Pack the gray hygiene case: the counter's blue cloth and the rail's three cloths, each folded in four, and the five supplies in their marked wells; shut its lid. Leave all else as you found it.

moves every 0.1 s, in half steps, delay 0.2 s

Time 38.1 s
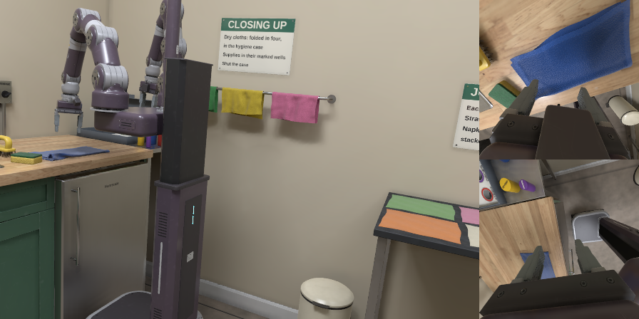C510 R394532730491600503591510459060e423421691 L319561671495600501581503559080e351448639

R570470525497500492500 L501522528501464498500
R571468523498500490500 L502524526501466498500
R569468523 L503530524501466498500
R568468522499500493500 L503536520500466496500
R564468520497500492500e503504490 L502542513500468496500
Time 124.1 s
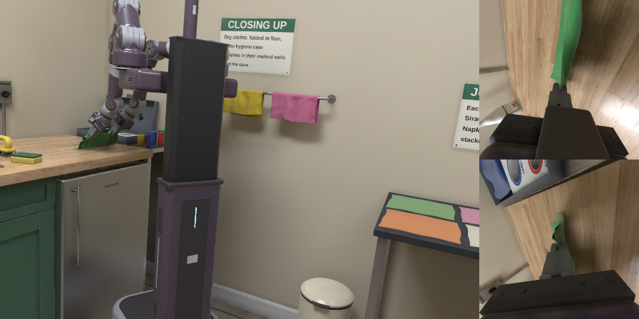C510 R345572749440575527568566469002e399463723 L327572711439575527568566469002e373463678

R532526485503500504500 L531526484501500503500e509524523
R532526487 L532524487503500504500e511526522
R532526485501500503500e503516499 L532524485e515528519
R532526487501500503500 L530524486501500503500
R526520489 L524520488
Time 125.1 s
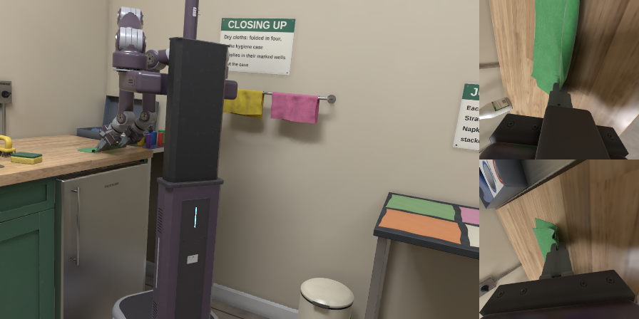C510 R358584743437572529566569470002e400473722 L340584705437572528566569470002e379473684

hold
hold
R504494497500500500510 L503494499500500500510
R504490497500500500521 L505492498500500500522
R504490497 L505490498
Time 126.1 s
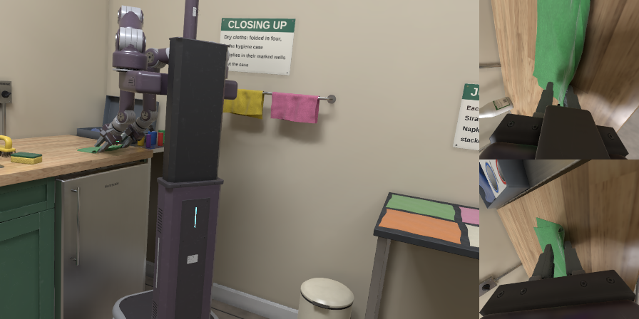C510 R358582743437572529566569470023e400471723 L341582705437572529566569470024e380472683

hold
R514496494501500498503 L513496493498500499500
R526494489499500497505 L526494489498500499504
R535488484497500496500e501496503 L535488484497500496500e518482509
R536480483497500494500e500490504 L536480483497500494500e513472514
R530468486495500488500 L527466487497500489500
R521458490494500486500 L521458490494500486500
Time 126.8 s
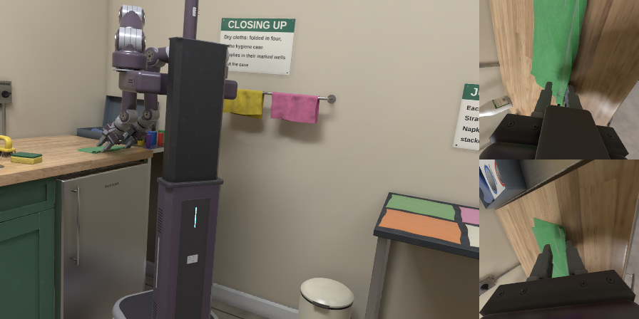C510 R364580740439574528567567469028e400467723 L346581703438574528567567469028e383468685

R510450494494500486500 L512452495492500485500
R505450496492500485500 L505452496492500485500
R497452501492500485500e505460498 L497454501494500486500e476438499
R491456504494500486500 L491456504494500486500
R482458509494500486500 L482458509493500487500
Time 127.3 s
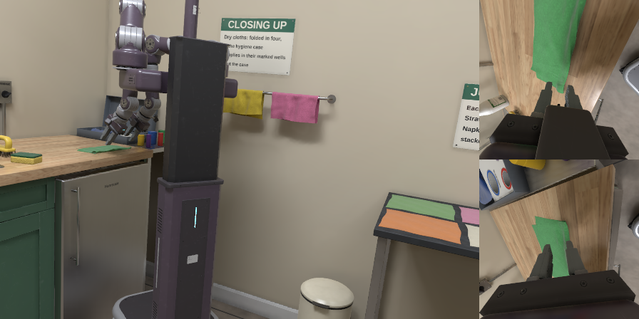C510 R367569739448582523575557466028e400451723 L349570701448582523575557466028e380452684

R474458511494500486500 L473460513493500487500
R466462514494500486500 L467464516493500487500
R462466516494500486500 L463466519495498488500
R465472516497500489500 L465472516497498489500
R473480513497500494500 L473480513497500492500
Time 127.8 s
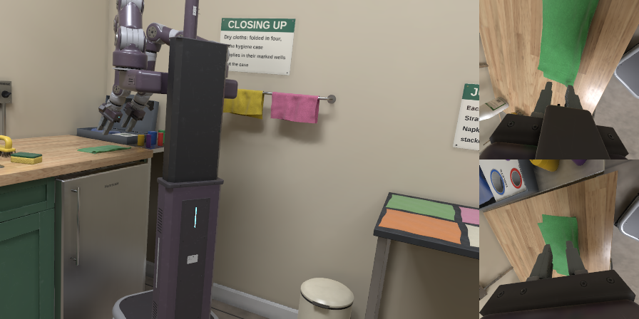C510 R360560742459589519581545463028e402441721 L343560704459589519581545463028e372439682

R486488506497500496500 L486490506
hold
hold
hold
hold
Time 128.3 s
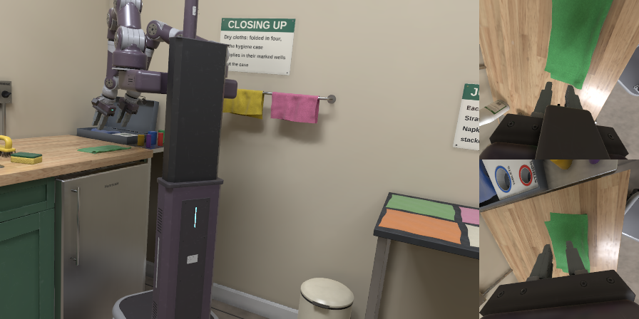C510 R355556744464592516583540462028e402440721 L337557706463591517583541462028e368437682

L503498499
hold
L503500499
hold
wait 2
L493504496497500496497
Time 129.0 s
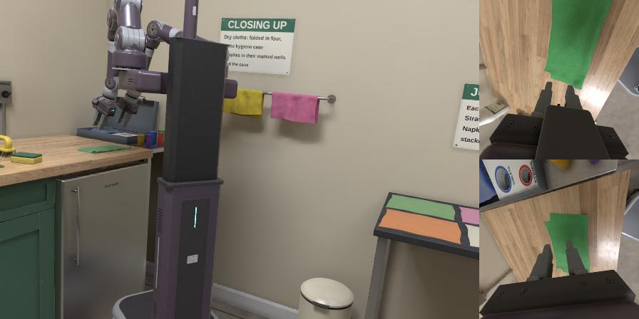C510 R355556744464592517583540462028e402440721 L338557706463591517583541462028e368437682

L481510497496500491496
L468520497494500486496
L460528495493500483500
L458532494491500482496
L462532496491500482500
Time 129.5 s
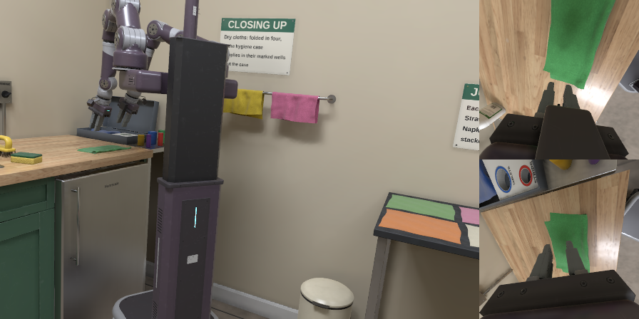C510 R355556744464592517583540462028e402440721 L331561706471595513586531460021e359440683

L469530495491500482496
L473528495492500485500
L479522496495500488496
hold
Re500500500 L496500503e500506496
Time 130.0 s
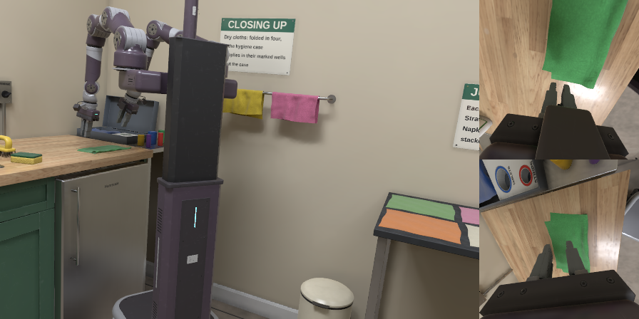C510 R355556744464592517583540462028e402440721 L323570704487599505590514459008e342445689

Le511504492
hold
L503496499502500501500
Le505502494
Le508504493
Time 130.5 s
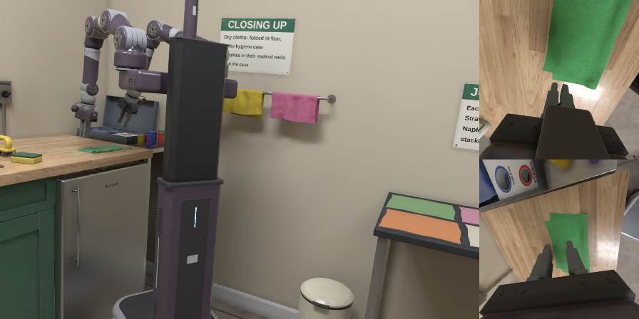C510 R355556744464592517583540462028e402440721 L322570704487599506590514459008e343446688

Le511504492
Le513506489
L503498499
Re500500500 L503498499499500502497e512508490
Re500500500 L493512496497500496500e487516502
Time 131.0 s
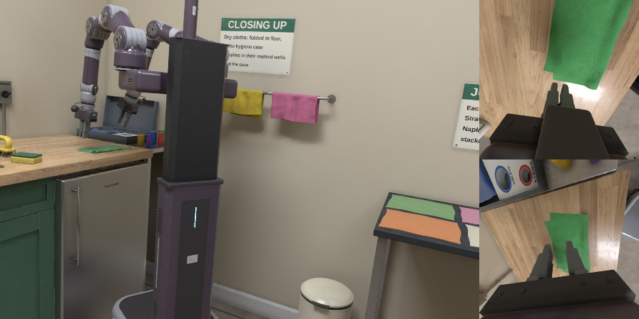C510 R355556744464592517583540462028e402440721 L322570704487599506590514459008e345447685

Re500502500 L480528494495500488500e457528514
L475544492492500485500e451544513
L477548492493500487500e464554504
L484540496496500491500
L492530494497500492500
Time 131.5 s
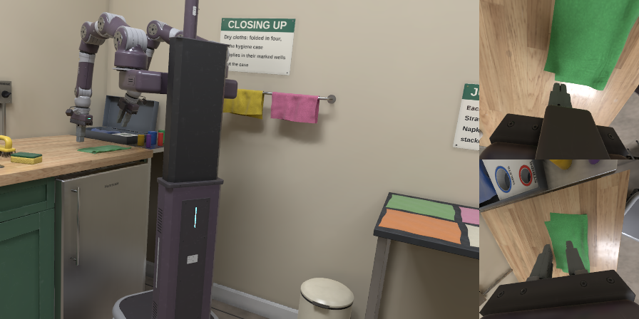C510 R355556744464592517583540462028e402440721 L317578703496600501591504459001e338455686

L497516496
hold
hold
hold
hold
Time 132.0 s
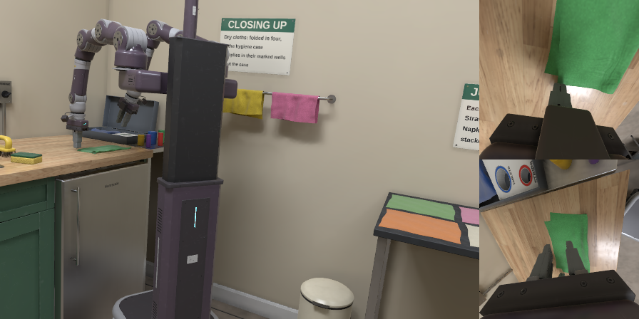C510 R355556744464592517583540462028e402439721 L316583702500600500591500458001e336461686

L502502501
L503508499
L504510500
L504510500
L504510500
L503510499
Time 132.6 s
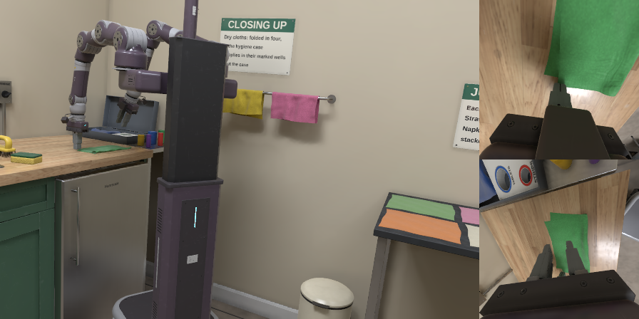C510 R355556744464592517583540462028e402439721 L316585703500600500591500459001e336463686

hold
L503500499
hold
hold
L501500503
L499500506
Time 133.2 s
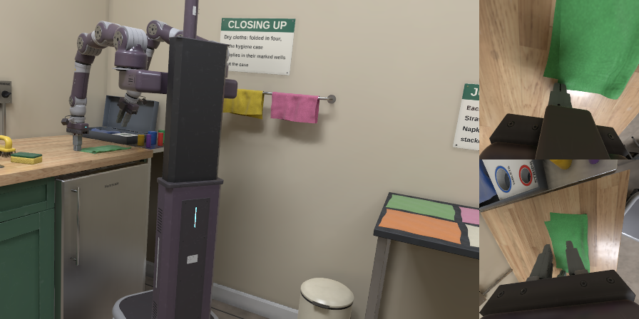C510 R355556744464592517583540462028e402440721 L316587703500600500591500458001e336464686

L494500511
L493500514
L492500516
L493500514
L492500516
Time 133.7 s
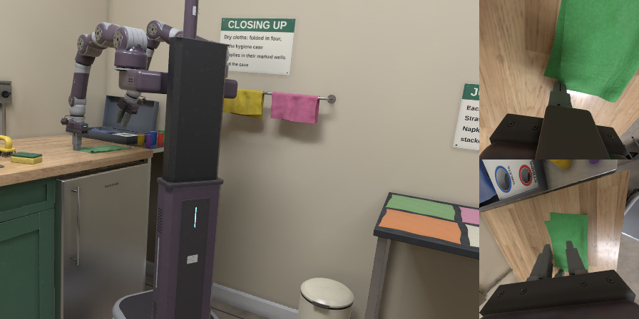C510 R355556744464592517583540462028e402440721 L314587706500600500591500459001e336466686

L493500514
L494500512
L495500509
hold
hold
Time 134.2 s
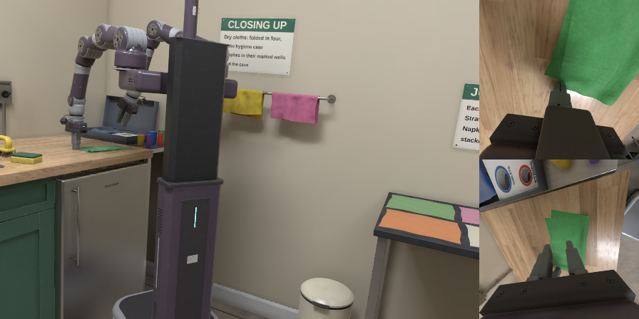C510 R355556744464592517583540462028e402440721 L312587709500600500591500459001e336468687

hold
L503490499
L503480499
L502468501
L502464505
L498466517
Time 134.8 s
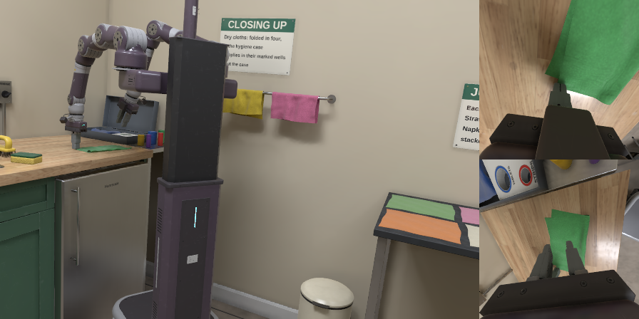C510 R355556744464592517583540462028e402440721 L311584709500600500591500459001e336464687

L493472530
L490482537
L488490541
L490496533
L494500524
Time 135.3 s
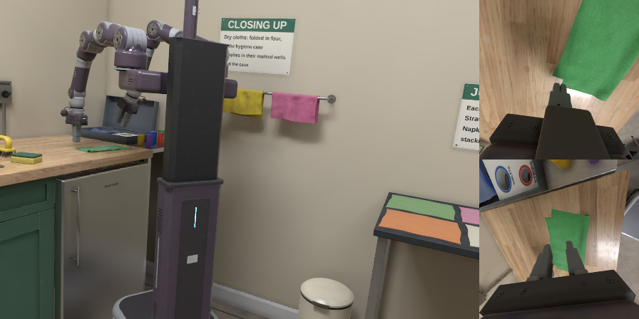C510 R355556744464592517583540462028e402439721 L309578716500600500591500459001e338463689

L499500511
hold
hold
hold
hold
